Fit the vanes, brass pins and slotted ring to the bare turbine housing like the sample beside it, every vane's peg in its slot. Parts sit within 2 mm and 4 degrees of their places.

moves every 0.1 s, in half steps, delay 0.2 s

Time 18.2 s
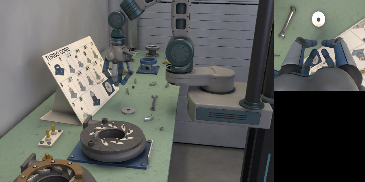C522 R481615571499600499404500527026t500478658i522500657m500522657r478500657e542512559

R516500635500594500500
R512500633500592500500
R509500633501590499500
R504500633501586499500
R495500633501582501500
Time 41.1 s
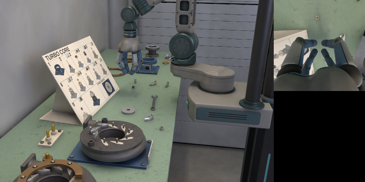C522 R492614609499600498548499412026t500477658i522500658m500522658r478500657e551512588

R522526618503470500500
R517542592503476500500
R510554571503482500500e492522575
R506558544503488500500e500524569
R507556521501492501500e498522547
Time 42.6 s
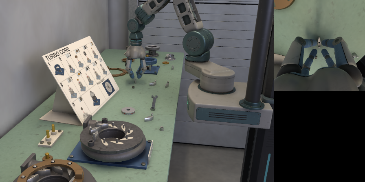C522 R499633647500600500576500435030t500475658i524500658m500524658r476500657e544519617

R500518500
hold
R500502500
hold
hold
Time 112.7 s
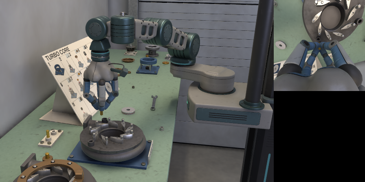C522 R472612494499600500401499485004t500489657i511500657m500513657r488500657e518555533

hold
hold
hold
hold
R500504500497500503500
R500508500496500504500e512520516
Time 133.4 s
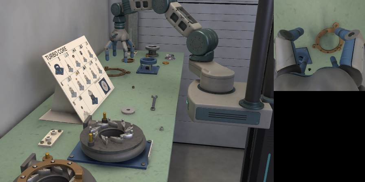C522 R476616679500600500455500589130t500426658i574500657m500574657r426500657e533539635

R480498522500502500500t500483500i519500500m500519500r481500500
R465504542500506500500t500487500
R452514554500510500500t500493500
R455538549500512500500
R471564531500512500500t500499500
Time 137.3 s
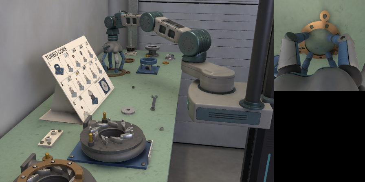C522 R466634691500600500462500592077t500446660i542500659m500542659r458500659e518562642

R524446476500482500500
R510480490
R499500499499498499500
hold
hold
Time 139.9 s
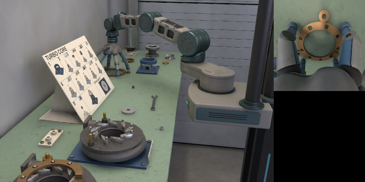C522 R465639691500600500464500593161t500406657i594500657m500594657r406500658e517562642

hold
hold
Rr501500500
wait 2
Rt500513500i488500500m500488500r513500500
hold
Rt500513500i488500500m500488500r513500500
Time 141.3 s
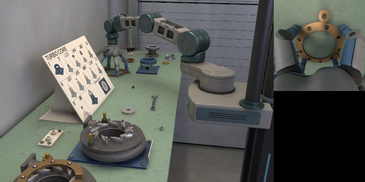C522 R465640691500600500464500593151t500416657i585500657m500586657r415500657e517563642

hold
R500502500
R500498500
R500496500
R500492500
R500486500
R500480500
R500476500
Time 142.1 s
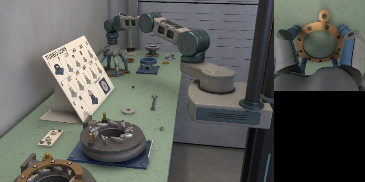C522 R465640691500600500464500593150t500417657i584500658m500585658r415500658e517563642

R500478500e504500501
R500478500
R503484500
R500488500
hold
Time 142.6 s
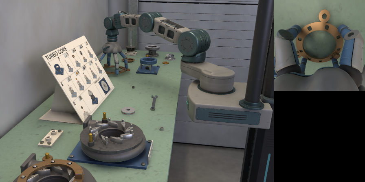C522 R465636691500600500464500593150t500417657i584500658m500585658r416500658e518562642

hold
hold
R501488499
R504478496500498500500
R513470487500494500500
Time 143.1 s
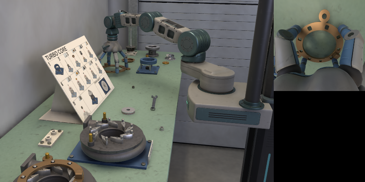C522 R465635691500600500464500593150t500417657i584500658m500585658r416500658e518562642

R526468475500488500500
R542470460500482500500
R553476446500478500500
R560482433500470500500
R563486427499464499500
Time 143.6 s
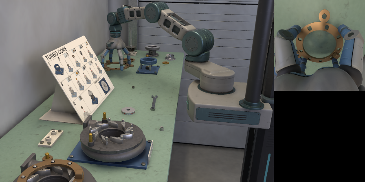C522 R473628683500600501452499588150t500417657i584500658m500585658r416500658e527546638

R562490426499462499500
R558494427499462499500
R552496427499462499500e554464467
R546496430497462500500
R543496433497462500500
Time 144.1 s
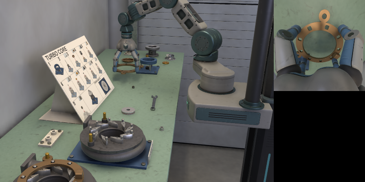C522 R489627665500600501425499567150t500417657i584500658m500585658r416500658e544530628

R541496433499462499500
R536496431499462499500
R532494433499464499500
R529496433499464499500
R526496433499462499500
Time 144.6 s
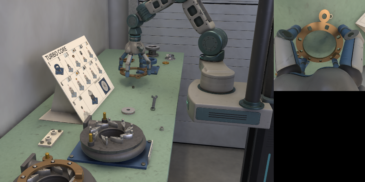C522 R498627649499600500408499540150t500417657i584500658m500585658r416500658e553524621

R525496431499462499500
R522496431499462499500
R519496428500462500500
R515496427500462500500
R512496427499462499500
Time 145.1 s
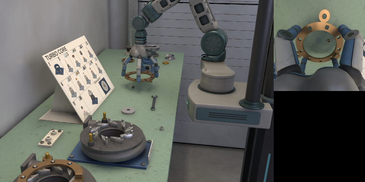C522 R506627629500600500400500502150t500417657i584500658m500585658r416500658e561518612

R510496424499462499500
R505496422500462500500
R503496419500462500500
R500496417499462499500
R496496412499462499500
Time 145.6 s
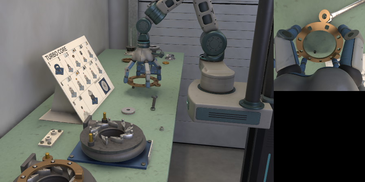C522 R508627611499600501404500471150t500417657i584500658m500585658r416500658e564516606

R489498408499462499500
R484498406499464499500e481504474
R482496409500468500500e478510471
R481496418499472501500
R478496429499478501500
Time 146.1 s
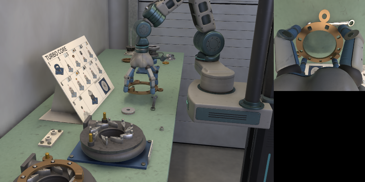C522 R506627587500600500420501440150t500417657i584500658m500585658r416500658e561516599

R481498443499482499500
R486496460500488500500
R491496473499494501500
R496496487
R499496496
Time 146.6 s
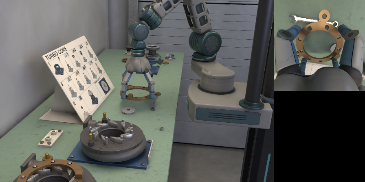C522 R502627571500600501431501428150t500417657i584500658m500585658r416500658e554517593

hold
hold
R500486500500496500500
R500476497500494500500
R499464493500490500500
R496454484500484500500i482501503r518501503
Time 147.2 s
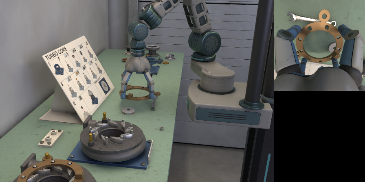C522 R501626570500600500433500426150t500417657i584500658m500585658r416500658e554517593

R493450473500478500500
R491450459500474500500
R490458446500470500500
R487464438500466500500
R487474435500462500500
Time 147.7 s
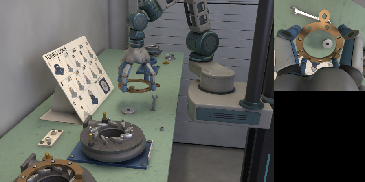C522 R500614563500600500447500415150t500417657i584500658m500585658r415500658e556515593

R487482435500462500500
R487488438500464500500
R485490439500464500500
R487494440500462500500
R488496442499462501500
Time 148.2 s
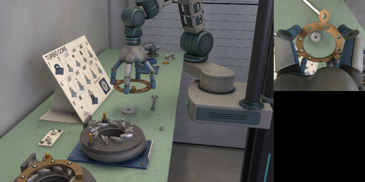C522 R496610546500600500478500402150t500417657i584500658m500585658r415500658e550516587

R490496443499464501500
R488496445500464500500
R488496445500464500500i482501503r518501503
R488496445500462500500i482501503r518501503
R490496446499462501500i482501503r518501503
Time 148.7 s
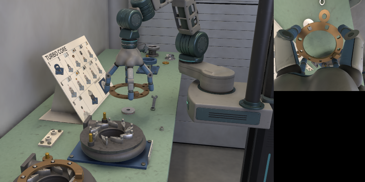C522 R493609530500600500516500401150t500417657i584500658m500585658r416500658e541518576

R490496446499464501500i482501503r518501503e476514464
R488496445500464500500i482501503r518501503e479520464
R488496445500464500500i482501503r517501503e477520461
R490498443499462501500i482501503r517501503e477512461
R488498442499462501500i482501503r517501503
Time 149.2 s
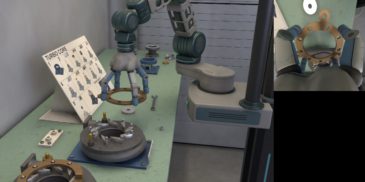C522 R490609516500600501546500411150t500417657i584500658m500585658r415500658e536521569

R487496440499464501500i482501503r517501503
R488496442500464500500i482501503r517501503
R487496438500462500500i482501503r517501503
R487496435499462501500i482501503r517501503
R487496432499464501500i482501503r517501503
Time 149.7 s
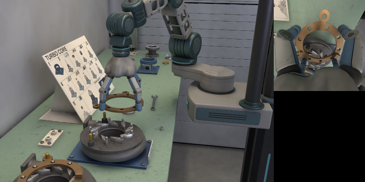C522 R487609499500600500576500435150t500417657i584500658m500585658r415500658e528526555

R484496429499466501500i482501503r517501503
R486498428500468500500i482501503r517501503
R485498430500470500500i482501503r517501503
R487498438499476501500i482501503r517501503
R490502446499482501500i482501503r517501503
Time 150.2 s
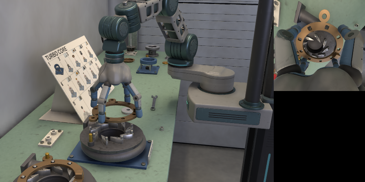C522 R483610482500600500591500459150t500417657i584500658m500585658r415500658e523530543

R495508466499490501500i482502503r517502503
R497512486499496501500i482502503r517502503
R499508499i482502503r517502503
R500500500500500500500i482502503r517502503
Ri482502503r517502503
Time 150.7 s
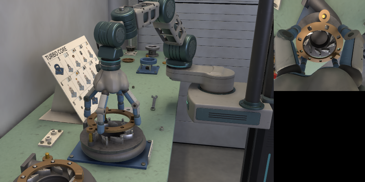C522 R481612472500600500595500470150t500417657i584500658m500585658r415500658e519535533

Ri482502503r517502503
Ri482502503m499481503r517502503
R501496501i482502503m499481503r517502503
Ri482502504r517502503
Ri482502504r517502503
Ri482502504m499481504r517502503
R500498500i482502503r517502503e500510503
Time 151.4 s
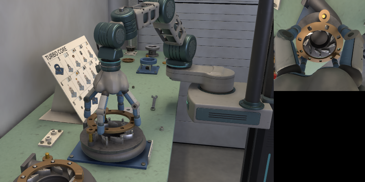C522 R481612472500600500595500470150t500417657i584500658m500585658r415500658e519535533

R501506501t500509501i487500501m500488501r515500502e497510497
R501516501t500504500i498500499m500498499r504500500
R503518500t500502499i504500498m500504498r498500498
R504512501r496500499
R499496499500500500500t500502500
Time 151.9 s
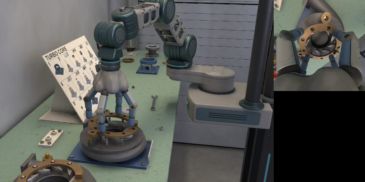C522 R481612472499600499595501470122t500426658i567500661m500567661r433500660e519536533

R499494499
Rt500506500i497500499m500497499r503500499
Rt500506500i495500499m500495499r505500499
Ri493500500m500493500r507500500
R500502500t500494500i506500499m500506499r493500499
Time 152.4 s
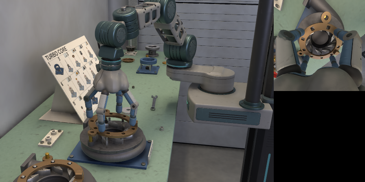C522 R481612472498600499595502470119t500430658i568500659m500569659r433500659e520535533

R500496500t500492500
R500490500t500492500
R506490500501500504500t500495499r496500499
R510494499503500509500t500500499
R513496499504500510500t500502500
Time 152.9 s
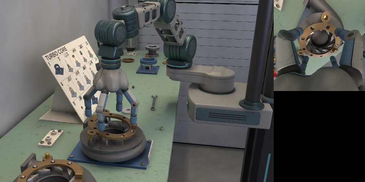C522 R481611472498600499595502470131t500424658i573500658m500574658r427500658e520535533

R511498500504500510500
R510498499503500509500
R510498499501500507500t500501500
hold
hold
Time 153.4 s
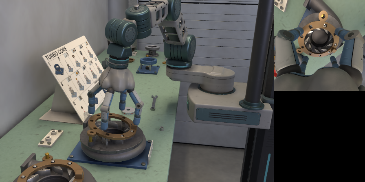C522 R483610472490599502595510470130t500425658i574500658m500574658r426500658e525533532

hold
R500502500501500501500t500491500i509500500m500509500r491500500
R500504500t500484501i517500501m500517501r484500501
R500506500501500504500i517500500m500517500r484500500
R500506500500500506500t500490499i511500499m500511499r489500499
R501506499500500506500r495500499
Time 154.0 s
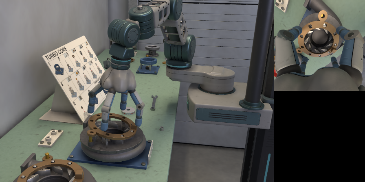C522 R484610472488599503595512470154t500413658i586500659m500586659r414500658e526532531

R501508501500502506500
R500508500500500506500t500499500
R500506500501500504500
R500506500501500504500
R500506500
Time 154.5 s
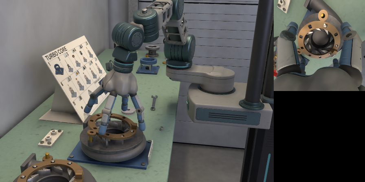C522 R484612472483599503594517470161t500406657i593500657m500593658r407500657e528532531

R501506501
R499508501
R497510500
R497512500
R499514501
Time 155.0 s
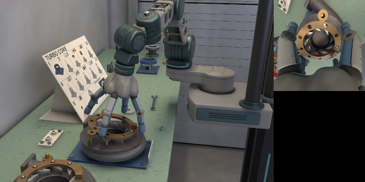C522 R484614472481598503593519470161t500406657i593500657m500593658r406500657e528532530

R499514501
R497510500
R497508500
hold
R500502500
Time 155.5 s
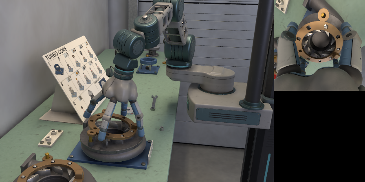C522 R483617472481598503593519470161t500406657i593500657m500593658r406500657e528534530

hold
hold
Rt500512500i488500500m500488500r513500500
hold
Rt500511500i489500500m500489500r512500500
Rt500501501i498500501m500500501r502500501
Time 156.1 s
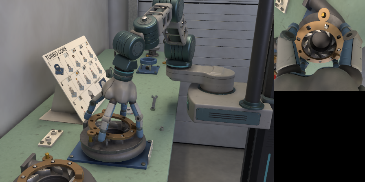C522 R483618472481598503593519470156t500413658i587500658m500587658r413500658e527534530

Rt500505502i491500503m500493503r508500503
Rt500510503i484500504m500486504r516500504
Rt500512503i482500504m500483504r518500504
R501496501
R499496501
R499494501500496500500
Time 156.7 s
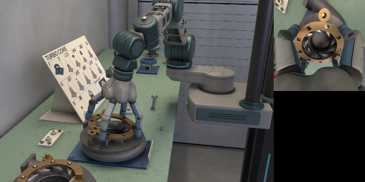C522 R483618472481598503593519470151t500414658i585500658m500584659r415500658e527534530

R499494501
hold
hold
hold
hold
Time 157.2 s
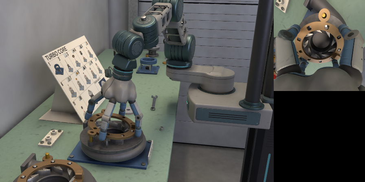C522 R482618472482598503594519471151t500415658i585500658m500585659r415500658e527534530

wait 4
R499496501500498500500
R499496501500496500500
hold
hold
hold
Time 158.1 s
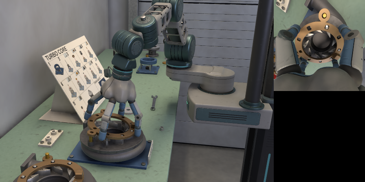C522 R482618472481598502594518473151t500415658i585500658m500585659r415500658e527534530

hold
hold
R501494501500502500500
R501492501500504500500
R500492500500504497500
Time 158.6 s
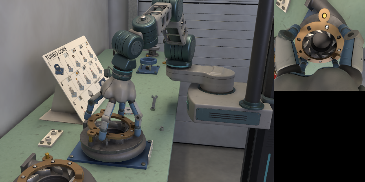C522 R482618472482598502594518473151t500415658i585500658m500585659r415500658e527534530

R499492501500502494500
R497490500499500490500
R497488500496500487500
R499490501497500486500
R497486503497500486500
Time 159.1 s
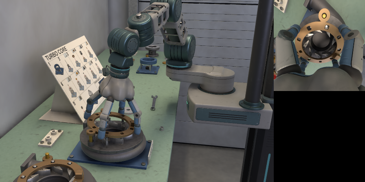C522 R482616472487599502595513471151t500415658i585500658m500585659r415500658e525534530

R497488500497500486500e479516510
R499490501497500489500e480514505
R499494504497500491500
hold
R500494500500500497500i482500504m501485503
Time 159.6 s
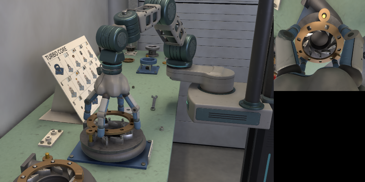C522 R481614472499600500596501471151t500415658i585500658m500585659r415500658e520537533

hold
hold
hold
hold
R500498500
R500500500497502500500
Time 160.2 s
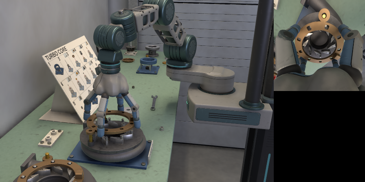C522 R481614472500600500596500471151t500415658i585500658m500585659r415500658e519537532

R501502499
R501504501
R503506500
R501508501
R501510501
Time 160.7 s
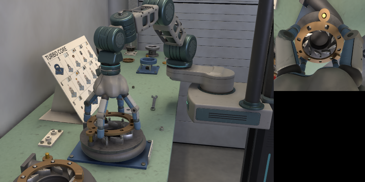C522 R481616472500600499595499470151t500415658i585500658m500585659r415500658e519537533

R499510501
R500510500
R499508501
R501506501
R501504501
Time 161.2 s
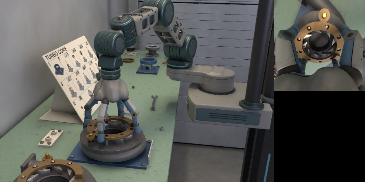C522 R481619472500600499595499470151t500415658i585500658m500585659r415500658e519538532

R501502501
R500498500
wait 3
R500500500t500506501i491500502m500493501r509500502
Rt500501500i501500500m500501500r499500500
Rt500498500i502500500m500502500r498500500
Rt500496500i504500500m500504500r496500500
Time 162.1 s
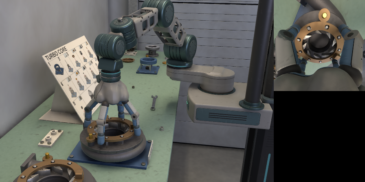C522 R481621472500600499595500470155t500413657i588500658m500587658r414500658e518539532

Rt500495501i505500500m500505500r493500500
Rt500494500i505500500m500505500
Rt500497500
hold
Rm500501499
hold
R500478500
R500440500
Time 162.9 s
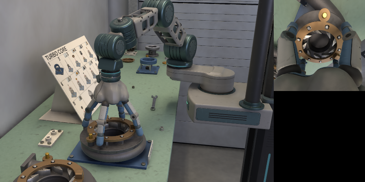C522 R481621472500600499595499470161t500407658i594500658m500593658r406500657e518539532

R501410501
R504400504
R514394512
R535390525
R562406543503500500500
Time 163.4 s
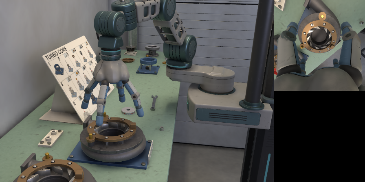C522 R482602473500600499595500470161t500407658i594500658m500593657r406500657e520533534

R585444562
R587478564
R570494552
R543502530
R520504512503498497500
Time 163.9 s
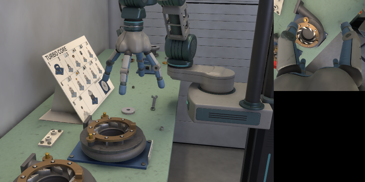C522 R499585486499600499595500469161t500407657i594500658m500593657r406500657e531522548

hold
hold
hold
hold
R500500500
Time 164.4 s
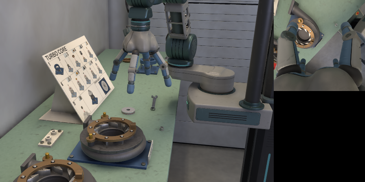C522 R503586488500600501595500470161t500407657i594500658m500593657r406500657e535520553

hold
hold
hold
hold
hold
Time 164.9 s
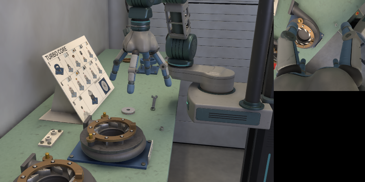C522 R503586488501600501595500470161t500407657i594500658m500593657r406500657e534520553

hold
